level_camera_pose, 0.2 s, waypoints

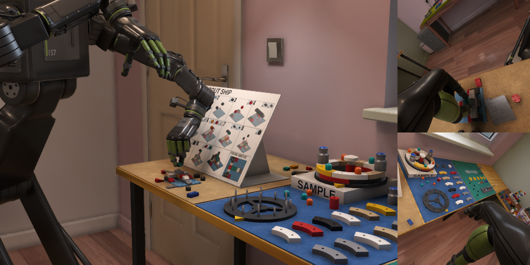R -132 69 1257, 0 100 0, 91 0 -42, 96, tips 15 -12 123, 21 106 124, 4 106 125, -13 107 122, -28 104 102. L -66 357 1524, 0 100 0, 61 0 80, 4, tips 15 -33 124, 16 -58 126, 7 -45 63, -10 -42 56, -22 -42 51. Base. Camera 416, 0 17 98, 100 1 0
R467517564500600500591500458096t500500500i500500500m500500500r500500500l500500500 L484589631500600500561500580004t500500500i500500500m500500500r500500500l500500500 B500500500

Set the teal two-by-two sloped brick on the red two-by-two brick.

L485590627500600500572500569000t502484495i503516495l501501501
